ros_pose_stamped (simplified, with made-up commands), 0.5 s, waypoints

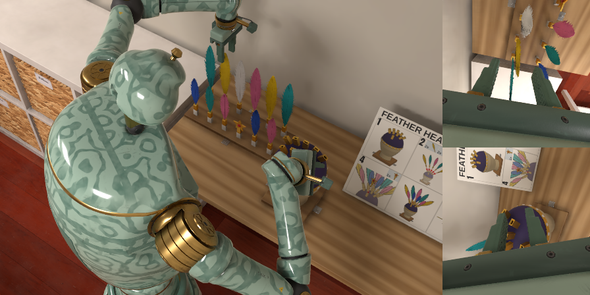R 480 -119 309, 71 16 -69, -44 -67 -60, 28. L 499 438 261, 0 -1 -100, -89 -46 0, 50. Base. Camera -150 -782 1546, 28 55 -79, 89 -46 0
right_pose: {position: {x: 0.4797, y: -0.1186, z: 0.3090}, orientation: {x: -0.852, y: 0.342, z: -0.328, w: 0.223}}
right_gripper: {position: 0.0277}
left_pose: {position: {x: 0.4986, y: 0.4382, z: 0.2612}, orientation: {x: 0.855, y: -0.518, z: 0.003, w: 0.004}}
left_gripper: {position: 0.0499}
base: {forward: 0.0000, left: 0.0000, turn_left: 0.000}

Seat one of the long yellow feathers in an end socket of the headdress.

right_pose: {position: {x: 0.4786, y: -0.1150, z: 0.3092}, orientation: {x: -0.855, y: 0.333, z: -0.330, w: 0.223}}
left_pose: {position: {x: 0.4968, y: 0.4382, z: 0.2395}, orientation: {x: 0.857, y: -0.516, z: 0.003, w: 0.000}}
base: {forward: 0.0000, left: -0.0001, turn_left: 0.000}
